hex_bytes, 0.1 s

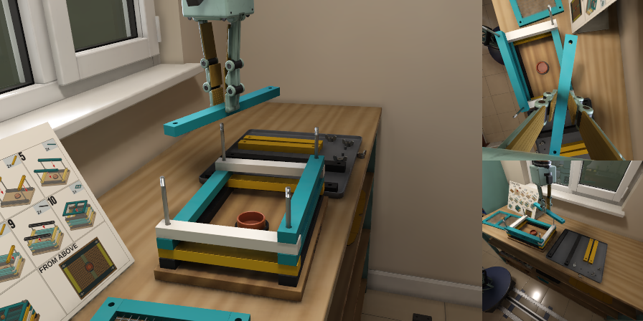R -45 230 934, 1 100 1, -77 0 63, 29. Base. Camera 492, -2 37 93, 100 5 0

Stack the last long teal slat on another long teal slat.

9157ED7FC807804727EE5800800800
